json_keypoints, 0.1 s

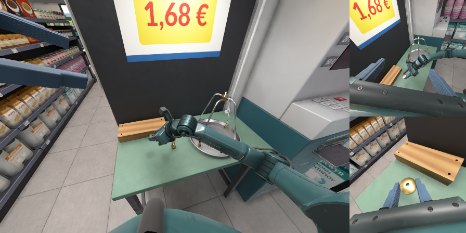R 505 30 120, 47 62 -63, 80 -60 1, 38. L 343 129 487, 57 -69 -45, -82 -46 -34, 110. Base. Camera 115 -12 527, 78 -11 -61, -14 -99 0
{"right": {"points": [449.3, -44.3, 196.0, 482.1, 47.3, 120.1, 528.4, 12.8, 120.4]}, "left": {"points": [274.4, 211.5, 540.7, 289.2, 98.8, 465.0, 396.1, 158.6, 508.8]}, "base": [0.0, 0.0, 0.000]}

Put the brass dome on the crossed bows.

{"right": {"points": [453.5, -83.5, 229.0, 493.4, 3.8, 153.1, 530.7, -26.2, 153.4]}, "left": {"points": [274.4, 211.4, 540.7, 289.3, 98.8, 465.0, 396.1, 158.6, 508.8]}, "base": [0.0, -0.1, 0.000]}
